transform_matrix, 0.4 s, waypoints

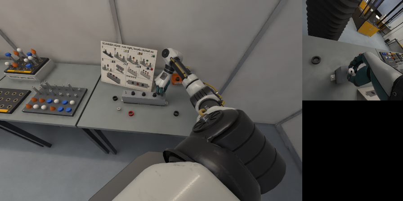R 392 -453 933, 0 0 -100, -10 100 0, 17, tips 15 30 124, 25 62 126, 6 62 125, -10 43 56, -22 42 51. Base. Head -41 53. Camera 48 -55 1539, 45 -40 -80, -66 -75 0
matrix: -0.995 -0.095 -0.001 0.392 -0.095 0.995 -0.003 -0.453 0.002 -0.003 -1.000 0.933; gripper: 0.017; thumb: 0.015 0.030 0.124; index: 0.025 0.062 0.126; middle: 0.006 0.062 0.125; ring: -0.010 0.043 0.056; little: -0.022 0.042 0.051
base: 0.000 0.000 0.000
head: -0.719 0.921

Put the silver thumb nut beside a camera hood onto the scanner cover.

matrix: -0.995 -0.095 -0.002 0.392 -0.095 0.995 -0.004 -0.453 0.002 -0.004 -1.000 0.915; gripper: 0.002; thumb: 0.016 0.043 0.120; index: 0.023 0.054 0.123; middle: 0.006 0.055 0.122; ring: -0.011 0.042 0.056; little: -0.021 0.041 0.051
